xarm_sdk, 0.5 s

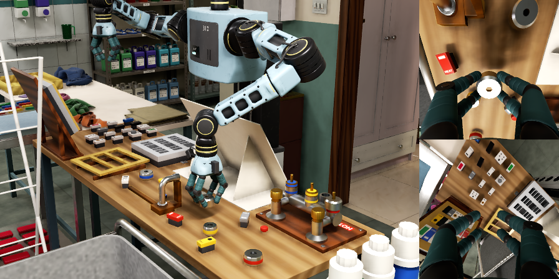R 321 -400 355, 0 0 -100, -71 71 0, 27, tips 19 -22 131, 19 22 131, -19 22 131, -19 -22 131. L 329 388 64, 1 0 -100, -99 -11 -1, 24, tips 19 20 130, 19 -20 131, -19 -20 131, -19 20 130. Base. Camera 1011 1592 684, -47 -83 -31, -87 50 -1
right.set_servo_cartesian([321.0, -400.0, 354.9, 179.7, -0.1, -134.9])
right.set_gripper_position(207)
right.move_thumb(18.6, -21.7, 131.2)
right.move_index(18.6, 21.7, 131.3)
right.move_middle(-18.6, 21.7, 131.3)
right.move_ring(-18.6, -21.8, 131.3)
left.set_servo_cartesian([329.1, 387.9, 63.9, -179.7, 0.0, -83.8])
left.set_gripper_position(184)
left.move_thumb(18.8, 20.1, 130.1)
left.move_index(18.6, -20.3, 130.6)
left.move_middle(-18.6, -20.0, 130.7)
left.move_ring(-18.6, 20.4, 130.4)
base.move(0.0, 0.0, 0.0)

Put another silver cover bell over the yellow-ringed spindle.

right.set_servo_cartesian([321.1, -400.0, 354.9, 179.7, -0.1, -134.9])
right.move_thumb(18.6, -21.9, 131.3)
right.move_index(18.6, 21.7, 131.4)
right.move_middle(-18.6, 21.7, 131.4)
right.move_ring(-18.6, -21.7, 131.4)
left.set_servo_cartesian([316.1, 405.4, 76.0, -179.8, 0.0, -77.0])
left.set_gripper_position(72)
left.move_thumb(18.1, 13.2, 128.4)
left.move_index(18.6, -8.4, 126.6)
left.move_middle(-18.6, -7.9, 126.7)
left.move_ring(-18.6, 8.7, 126.5)
base.move(-0.2, -0.1, 0.0)
